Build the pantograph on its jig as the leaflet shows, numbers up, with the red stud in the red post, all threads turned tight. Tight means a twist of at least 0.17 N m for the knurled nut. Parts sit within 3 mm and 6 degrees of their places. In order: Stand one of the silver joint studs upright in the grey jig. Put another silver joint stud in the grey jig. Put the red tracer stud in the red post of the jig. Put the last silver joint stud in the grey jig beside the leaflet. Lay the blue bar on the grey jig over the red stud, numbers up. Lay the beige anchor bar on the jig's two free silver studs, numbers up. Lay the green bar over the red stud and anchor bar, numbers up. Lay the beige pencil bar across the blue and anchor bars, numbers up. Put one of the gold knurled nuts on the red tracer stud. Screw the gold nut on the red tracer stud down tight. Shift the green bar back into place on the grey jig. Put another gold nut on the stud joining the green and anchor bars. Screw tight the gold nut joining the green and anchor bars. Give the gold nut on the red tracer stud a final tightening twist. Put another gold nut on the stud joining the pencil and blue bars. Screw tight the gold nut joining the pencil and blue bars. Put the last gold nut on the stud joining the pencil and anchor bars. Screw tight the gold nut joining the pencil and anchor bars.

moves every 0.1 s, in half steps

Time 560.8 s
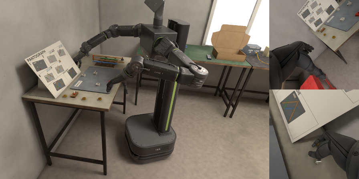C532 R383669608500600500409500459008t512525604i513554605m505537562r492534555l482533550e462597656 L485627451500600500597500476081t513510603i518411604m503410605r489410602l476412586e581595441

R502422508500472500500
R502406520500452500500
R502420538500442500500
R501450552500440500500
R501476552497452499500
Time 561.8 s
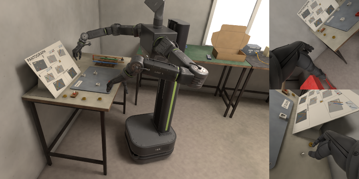C532 R383654619500600500437500423008t512525604i513554605m505537562r492534555l482533550e465595660 L485627451500600500597500476081t513510603i518411604m503410605r489410602l476412586e581595441

hold
hold
hold
R502520504e497502495
R503544505
R501562506
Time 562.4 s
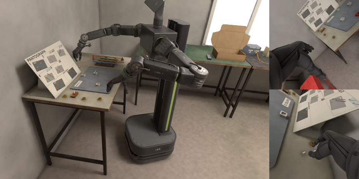C532 R383658619500600500437500422008t512525604i513554605m505537562r492534555l482533550e464596660 L485627451500600500597500476081t513510603i518411604m503410605r489410602l476412586e581595441

R501568506
R502562504
R503550501
R503534501
R502520499
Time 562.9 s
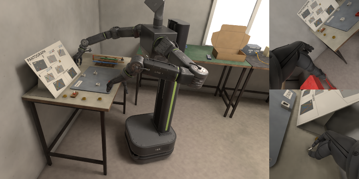C532 R383669620500600500437500422008t512525604i513554605m505537562r492534555l482533550e463601657 L485627451500600500597500476081t513510603i518411604m503410605r489410602l476412586e581595441

R501512502
hold
R503502501
hold
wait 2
R499500498
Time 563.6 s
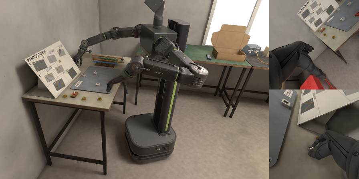C532 R383671620500600500437500422008t512525604i513554605m505537562r492534555l482533550e463602656 L485627451500600500597500476081t513510603i518411604m503410605r489410602l476412586e581595441

hold
hold
R501498497
hold
R502498499
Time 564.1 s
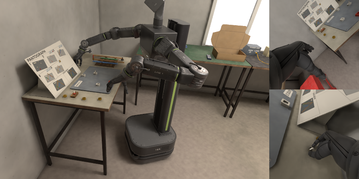C532 R382671619500600500437500422008t512525604i513554605m505537562r492534555l482533550e463603656 L485627451500600500597500476081t513510603i518411604m503410605r489410602l476412586e581595441

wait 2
Rt500504500i500495500
hold
Rt500504500i500495500
Rt500504500i500496500
Rt500501500i500498500
